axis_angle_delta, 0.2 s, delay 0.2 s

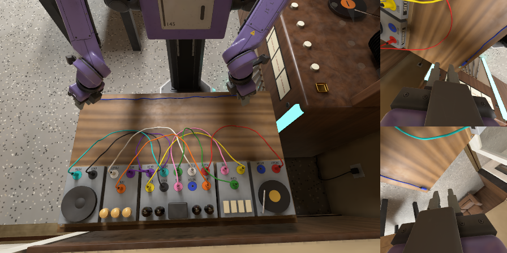R 452 -370 182, 4 -53 -85, 78 -52 36, 22. L 446 200 183, 8 29 -95, -93 -33 -17, 22. Base. Camera 798 -12 802, -37 2 -93, 3 100 2

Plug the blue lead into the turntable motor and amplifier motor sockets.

right position: -9.5 -4.9 -7.0; rotation: -0.42 0.63 0.65 36.2
left position: -10.1 4.3 -7.1; rotation: 0.79 0.44 -0.43 29.3
base: 0.0 0.0 0.0
